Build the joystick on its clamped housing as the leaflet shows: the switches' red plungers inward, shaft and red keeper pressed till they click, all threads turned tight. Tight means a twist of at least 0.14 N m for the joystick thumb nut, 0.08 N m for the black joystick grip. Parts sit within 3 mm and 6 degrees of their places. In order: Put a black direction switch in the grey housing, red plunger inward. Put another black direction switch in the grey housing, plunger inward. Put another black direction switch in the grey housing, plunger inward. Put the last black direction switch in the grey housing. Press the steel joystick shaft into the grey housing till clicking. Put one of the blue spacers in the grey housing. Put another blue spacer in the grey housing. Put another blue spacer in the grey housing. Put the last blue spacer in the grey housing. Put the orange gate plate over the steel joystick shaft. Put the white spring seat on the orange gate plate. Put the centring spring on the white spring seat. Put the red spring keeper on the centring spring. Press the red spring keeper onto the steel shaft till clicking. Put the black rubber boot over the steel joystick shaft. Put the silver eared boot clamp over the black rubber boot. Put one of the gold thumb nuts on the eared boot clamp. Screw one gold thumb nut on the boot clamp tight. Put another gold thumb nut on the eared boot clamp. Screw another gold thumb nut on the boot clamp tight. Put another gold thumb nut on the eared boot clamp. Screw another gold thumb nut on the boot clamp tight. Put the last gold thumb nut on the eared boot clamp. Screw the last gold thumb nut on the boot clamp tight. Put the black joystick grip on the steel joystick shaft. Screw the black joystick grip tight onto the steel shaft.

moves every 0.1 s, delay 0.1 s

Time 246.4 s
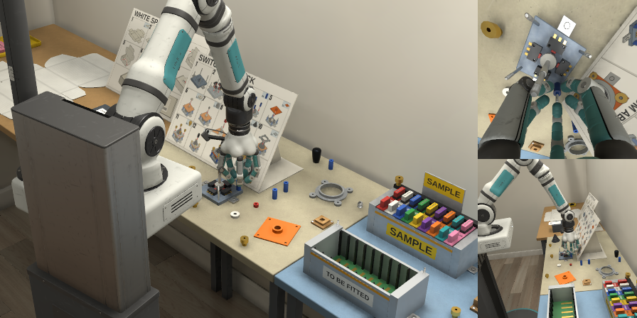C531 R500791715500600499595500532031t500476647i522493647m514519647r486519646l478493647e474640671

R516479492500516500500
R530488487501530500500
R539497484501538500500
R542504484500541500500
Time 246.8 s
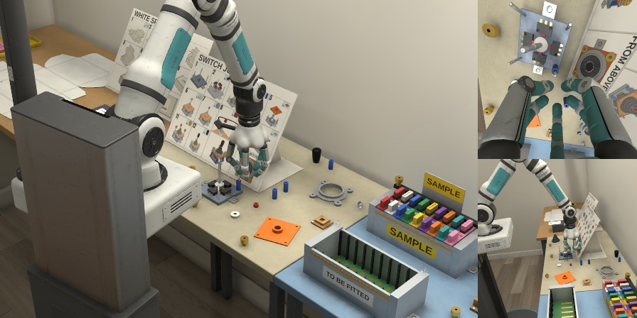C531 R512785710500600500600500494032t500476647i522493647m514520647r486519646l477493647e477638665

R539511489500536500500
R532516494501528500500
R519517498501517499500
R507514500500506499500
